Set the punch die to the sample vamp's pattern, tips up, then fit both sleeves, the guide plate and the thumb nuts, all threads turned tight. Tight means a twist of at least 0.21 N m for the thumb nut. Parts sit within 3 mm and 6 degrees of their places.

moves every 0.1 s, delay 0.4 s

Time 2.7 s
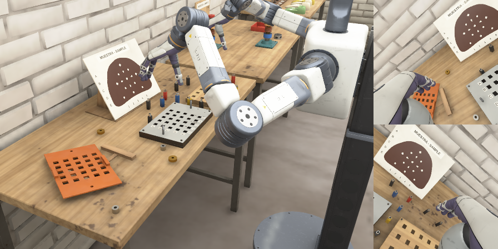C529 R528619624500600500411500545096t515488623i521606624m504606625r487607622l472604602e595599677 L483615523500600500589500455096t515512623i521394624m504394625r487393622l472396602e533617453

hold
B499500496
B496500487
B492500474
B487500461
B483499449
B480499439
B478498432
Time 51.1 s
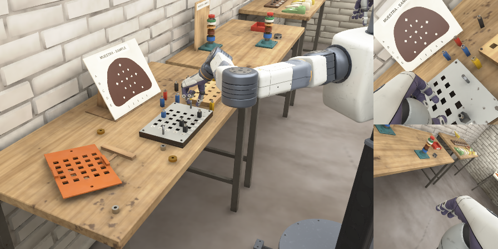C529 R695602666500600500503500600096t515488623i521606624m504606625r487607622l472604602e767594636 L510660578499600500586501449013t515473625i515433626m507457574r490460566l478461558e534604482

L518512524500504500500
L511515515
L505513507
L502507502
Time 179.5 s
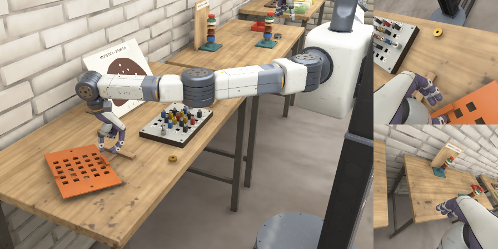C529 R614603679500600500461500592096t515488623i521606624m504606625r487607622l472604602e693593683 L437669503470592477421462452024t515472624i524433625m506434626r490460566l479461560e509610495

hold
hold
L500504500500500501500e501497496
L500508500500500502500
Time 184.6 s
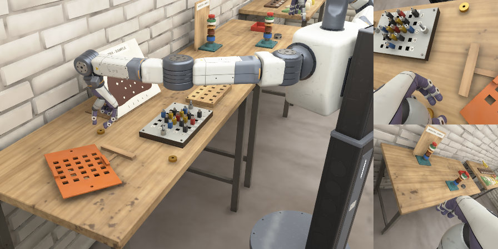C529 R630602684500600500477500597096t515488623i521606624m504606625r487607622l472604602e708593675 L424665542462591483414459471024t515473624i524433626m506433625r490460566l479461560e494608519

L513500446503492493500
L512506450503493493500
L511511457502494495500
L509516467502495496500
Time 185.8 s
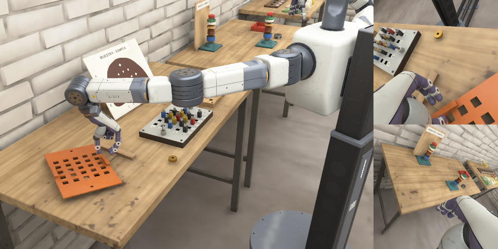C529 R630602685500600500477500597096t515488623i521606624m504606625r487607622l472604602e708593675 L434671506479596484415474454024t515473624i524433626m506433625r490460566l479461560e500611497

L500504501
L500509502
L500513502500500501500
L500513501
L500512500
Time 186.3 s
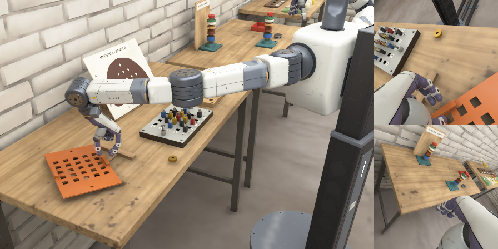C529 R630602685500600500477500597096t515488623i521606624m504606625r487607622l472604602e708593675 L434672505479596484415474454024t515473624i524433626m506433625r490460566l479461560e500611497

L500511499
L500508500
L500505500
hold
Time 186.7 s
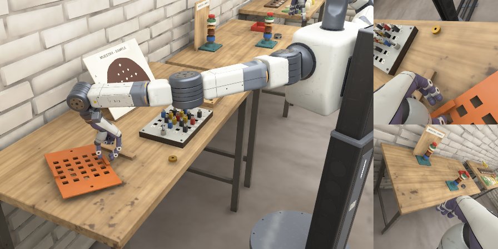C529 R630602685500600500477500597096t515488623i521606624m504606625r487607622l472604602e708593675 L434676506478596484416473454024t515473624i524433626m506433625r490460566l479461560e500613497

Lm500499501
L499502500
Lm500498502
hold
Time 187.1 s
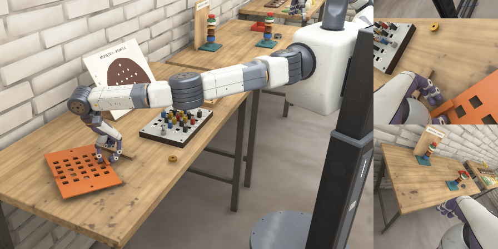C529 R631602685500600500477500597096t515488623i521606624m504606625r487607622l472604602e708593675 L435679506478596484416473454024t515473624i524433626m506434624r490460566l479461560e500614497

Lt500495500i500506499m500503501
Lm500504501
Lt500495500i500506500
Lt501500500i500504500m500504500
Lt500501500i500504501m500504501
Li500505500m500504501
Li500506500m500504501
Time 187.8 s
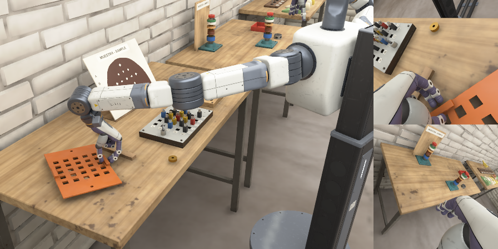C529 R631603685500600500477500597096t515488623i521606624m504606625r487607622l472604602e708593675 L435679506478596484416473454016t515470625i524439625m506439625r490460566l479461560e500614498

Li500507499m500499500
Lt501492498i499504498m500503498
Lt502478493i498508496m499508496r500499498l500500498
Lt504467486i496513493m499514493r500500497l501500497
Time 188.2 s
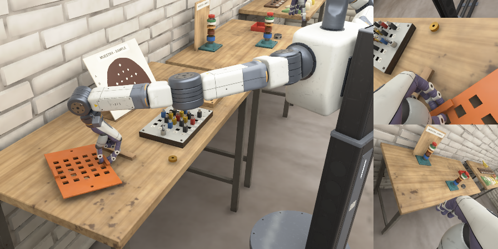C529 R631602685500600500477500597096t515488623i521606624m504606625r487607622l472604602e708593675 L435679506478596484416473454012t515470625i524443626m506444625r490460566l479461560e500614498

Lt504466485i496516493m499514493
Lm499514492r500500497l501499497
Li498516493r500500497
Ll500500498
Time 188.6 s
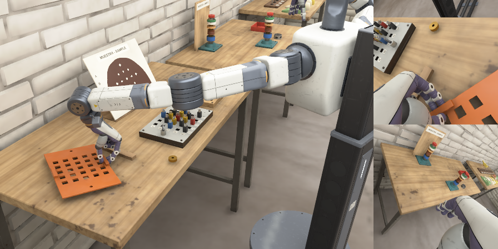C529 R630602685500600500477500597096t515488623i521606624m504606625r487607622l472604602e708593675 L434679506478596484416473454008t515468624i524446625m506445624r490460565l479461559e500614498

Lr500500497l500500498
hold
Lr500499498l502502503
Ll502502503
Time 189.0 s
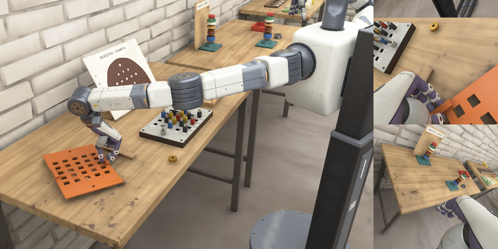C529 R630602685500600500477500597096t515488623i521606624m504606625r487607622l472604602e708593675 L434679506478596484415473454006t513467624i521446625m501446624r490460561l479460555e500614498

hold
Ll502502503
hold
Ll502502503
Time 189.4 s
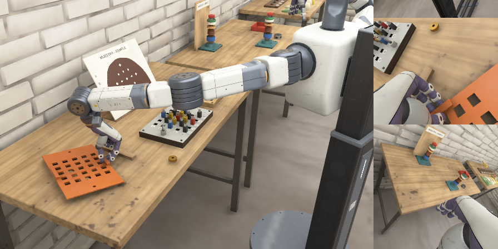C529 R630602685500600500477500597096t515488623i521606624m504606625r487607622l472604602e708593675 L434679506478596484416473454006t514468624i522446625m501447624r490459559l480461555e500614498

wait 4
L500498500
L500497500
L500494500
L500492500
L500490500
L500489500e499492498
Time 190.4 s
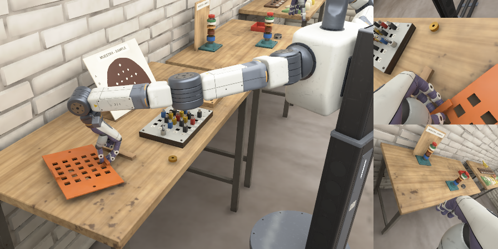C529 R630602685500600500477500597096t515488623i521606624m504606625r487607622l472604602e708593675 L434679506478596484416473454006t514468624i522446625m501447624r490459559l481465559e500614498

L500487500
L500485500
L500486500
L500488500
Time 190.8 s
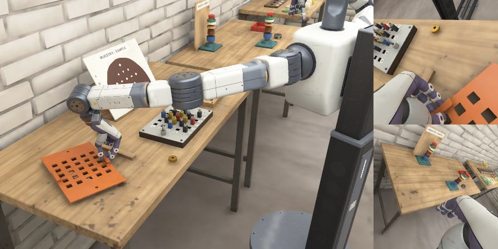C529 R630602685500600500477500597096t515488623i521606624m504606625r487607622l472604602e708593675 L434677506478596484415474454006t516468624i522445625m501448623r490459559l481465559e500613497

L500493500
hold
hold
hold
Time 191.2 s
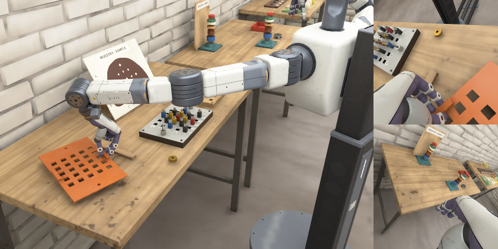C529 R630602685500600500477500597096t515488623i521606624m504606625r487607622l472604602e708593675 L434672506478596485415474453006t517469624i522445625m502448623r490459559l481465559e500610497

L501486502499496501500
L503473506499491501500
L508465517499483501500
L514466528499478501500
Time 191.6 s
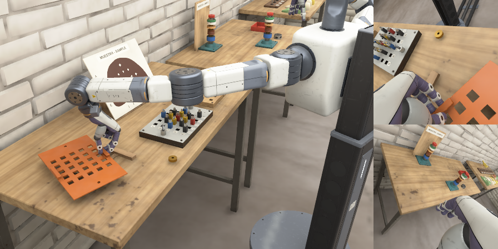C529 R630602685500600500477500597096t515488623i521606624m504606625r487607622l472604602e708593675 L434670506479596485415474453006t517469624i522445625m502448623r490459559l481465559e500610496

L518473535499474501500
L519482538499473500500
L520491538499472500500
L519496537499472500500
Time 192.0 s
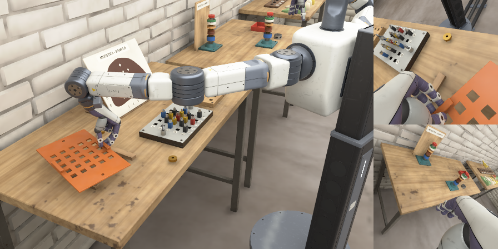C529 R630602685500600500477500597096t515488623i521606624m504606625r487607622l472604602e708593675 L435663508480596482421473445007t517469625i522445625m502448623r490459559l481465559e502608493

L518498535499472500500
L517499534499472500500
L516500533499472500500
L516500532499472500500
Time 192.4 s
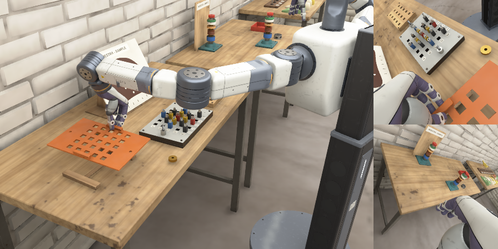C529 R630602685500600500477500597096t515488623i521606624m504606625r487607622l472604602e708593675 L443655522488596475445472421006t517469625i522445625m502449623r490459559l481465559e506607486

L516499532500472499500
L516499531500472499500
L516499532499472499500
L517499532499472499500
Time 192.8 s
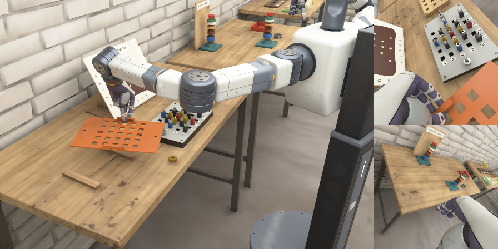C529 R630602685500600500477500597096t515488623i521606624m504606625r487607622l472604602e708593675 L450655535498596471477471407007t517469625i522445625m502449623r490459559l481465559e508607482

L517499534499472499500
L518499534499472499500
L518499536499473499500
L520500537500472499500e493497511
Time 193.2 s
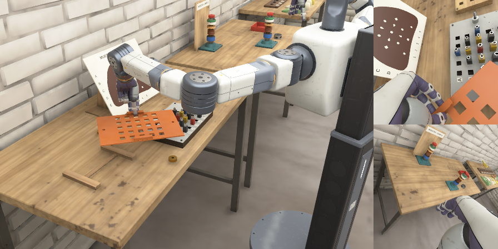C529 R630602685500600500477500597096t515488623i521606624m504606625r487607622l472604602e708593675 L456655547509596472512471405007t517469625i522445625m502449623r490459559l481465559e509608481

L521502539500473499500e491497515
L521505539500475498500e489497518
Re501499499 L518509534500479498500e489499519
L515513528500483498500
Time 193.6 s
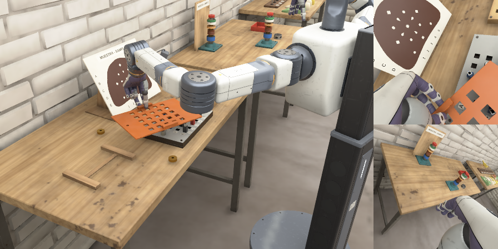C529 R630602685500600500477500597096t515488623i521606624m504606625r487607622l472604602e708593675 L463655561520595477545470416006t517469625i522445625m502449623r490459559l481465559e508608483

L509515517499489499500
L505515508499494499500
L501509502
L501503501500499499500
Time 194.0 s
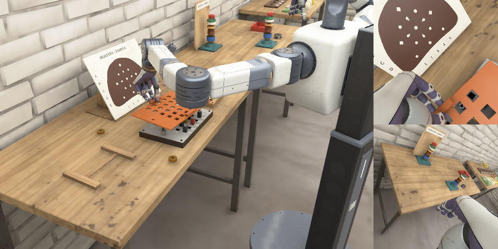C529 R630603685500600500477500597096t515488623i521606624m504606625r487607622l472604602e709593675 L471657575527595485569470434006t517469625i522445625m502449623r490459559l481465559e504607489

hold
hold
hold
L500502499501501498500
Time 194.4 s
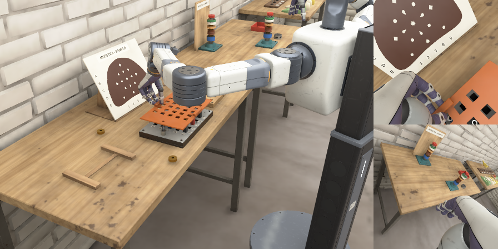C529 R630602685500600500477500597096t515488623i521606624m504606625r487607622l472604602e709593674 L473663580529595488576469442007t517469625i522445625m502449623r490459559l481465559e502607492

L499504498
L499505498501501498500
L500504500
L501504500
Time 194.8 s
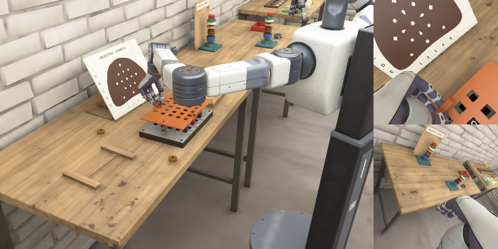C529 R630602685500600500477500597096t515488623i521606624m504606625r487607622l472604602e709593674 L474663580529595488576469443006t517469625i522445625m502449623r490459559l481465559e502608492

L501504500
L500504500
L500504500
L500503500
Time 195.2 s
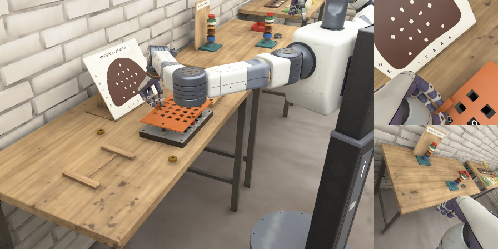C529 R630602685500600500477500597096t515488623i521606624m504606625r487607622l472604602e709593674 L473665580530595489575469441007t517469625i522445625m502449623r490459559l481465559e503608491

L500502500
hold
hold
hold
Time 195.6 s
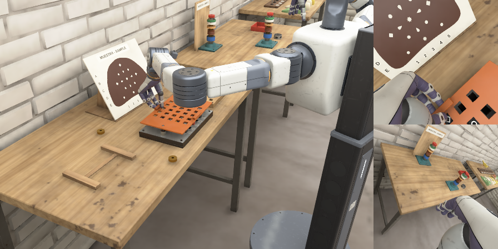C529 R630602685500600500477500597096t515488623i521606624m504606625r487607622l472604602e709593674 L473666580530595489575469441006t517469625i522445625m502449623r490459559l481465559e503608491

L500499500499500499500
hold
L501499501500500501500
L502498500501500503500
L502498499502500504500
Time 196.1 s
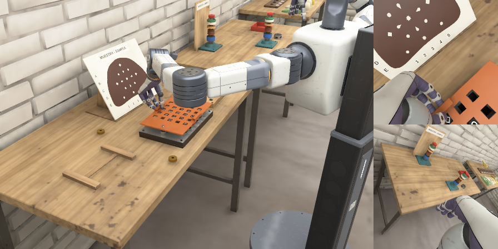C529 R630602685500600500477500597096t515488623i521606624m504606625r487607622l472604602e709593674 L473667580530595489575469441006t517469625i522445625m502449623r490459559l481465559e503608491

L502498499502500504500
L502499499502500504500
L502499500502500503500
L501499499501500503500
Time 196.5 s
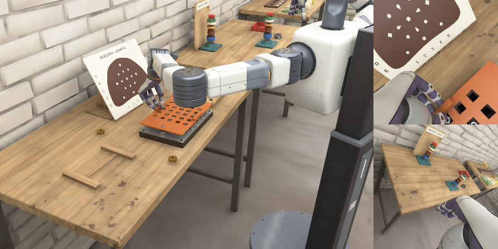C529 R630603685500600500477500597096t515488623i521606624m504606625r487607622l472604602e709593674 L474667580529595489575471441007t517469625i522445625m502449623r490459559l481465559e503608491

L501499499501500503500
L501499500
hold
hold
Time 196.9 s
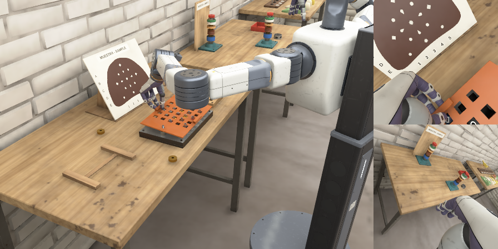C529 R630602685500600500477500597096t515488623i521606624m504606625r487607622l472604602e709593674 L474667580523597492577477440006t517469625i522445625m502449623r490459559l481465559e504608489

L500500500500500500500t501474490i498512495m502508496l500500501
Lt500491498i499504499m501503499
Lt500501500i500499500m500499500l501500500
Lt500503500i500497500m499497500l501500500
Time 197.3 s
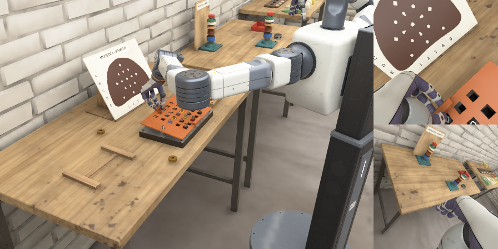C529 R630602685500600500477500597096t515488623i521606624m504606625r487607622l472604602e709593674 L474667580520598494578481440006t517469625i522445625m502449623r490459559l481465559e505608488

Lt500504499i500495500m498495500
Lt499503499i501491499m500490501r500500502l499498500
Lt499500500i502493500m502491502r500500504l499497500
Lt499498500m504493502r500501503l499497500
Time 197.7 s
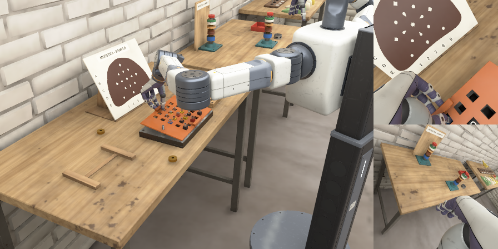C529 R630602685500600500477500597096t515488623i521606624m504606625r487607622l472604602e709593674 L474667580519598494578481440010t517471625i522444626m502448623r490459559l481465560e505608487

Lt499497500r500500502
Lm503498501r500500502
Ll500499500
Lm502499500r499500502
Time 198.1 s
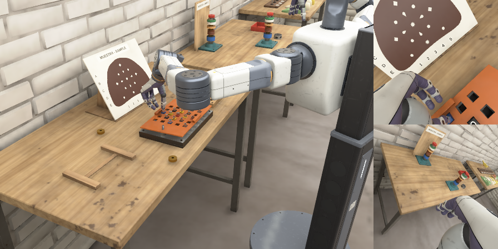C529 R630602685500600500477500597096t515488623i521606624m504606625r487607622l472604602e709593674 L474667580520598494578481440021t516473624i523436625m502438624r491459561l480463560e505608487

Lr499500502
hold
Lr500500502
L500498500
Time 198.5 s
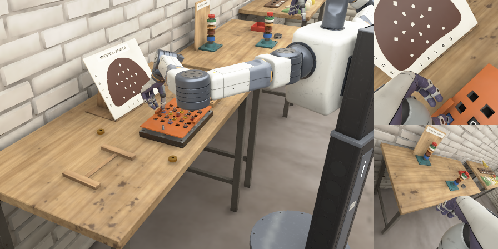C529 R630602685500600500477500597096t515488623i521606624m504606625r487607622l472604602e709593674 L474667580520598494578481440020t515471624i524435625m505436625r491459563l479461560e505608488

L500494500
L500490500
L500486500
L500484500
